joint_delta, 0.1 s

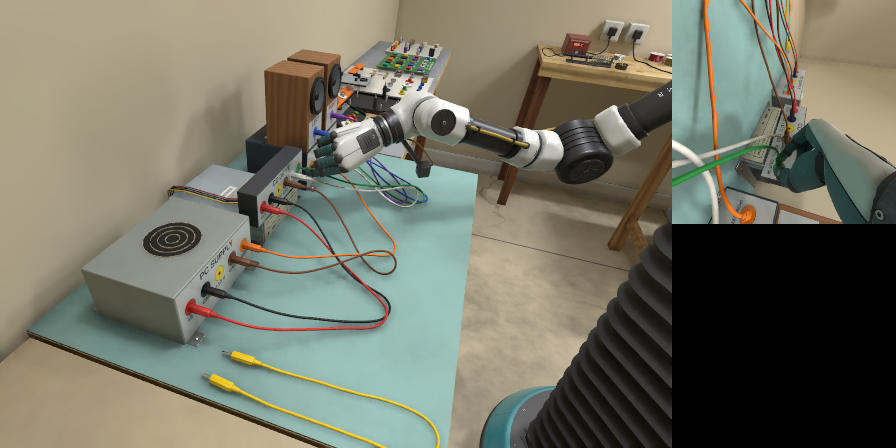R joints 28 23 81 34 -41 -79, 668 -411 83, 69 -49 -54, 61 79 7, 0, tips 13 37 124, 16 58 125, 7 45 64, -10 43 56, -22 42 51. Torso joints 338. Base. Camera 806 275 464, -21 -78 -59, -97 22 6

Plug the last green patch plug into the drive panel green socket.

R496477498416524555500t502511496i502490496m500501499r500501500l501500500 B500500500
